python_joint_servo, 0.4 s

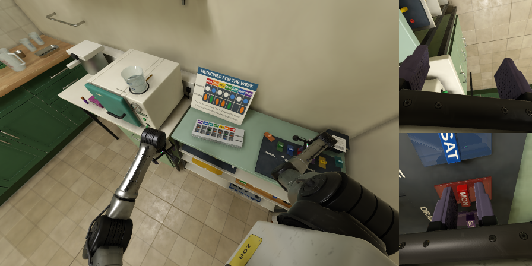R joints 2 25 99 68 -5 -92 59, 3 -742 918, 0 0 -100, 39 -92 0, 27. L joints 51 -1 -64 74 45 -100 62, 512 -76 1077, 0 0 -100, 0 100 0, 94. Torso joints 582. Base. Camera 209 -45 1714, 37 -34 -87, -67 -74 0
right.servo_j([0.031, 0.430, 1.720, 1.179, -0.095, -1.599, 1.029])
right.gripper.move(0.027)
left.servo_j([0.892, -0.017, -1.113, 1.299, 0.781, -1.744, 1.079])
left.gripper.move(0.094)
torso.move(0.582)
base.move(0.000, 0.000, 0.000)

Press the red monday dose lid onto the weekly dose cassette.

right.servo_j([0.030, 0.430, 1.721, 1.166, -0.094, -1.585, 1.030])
right.gripper.move(0.000)
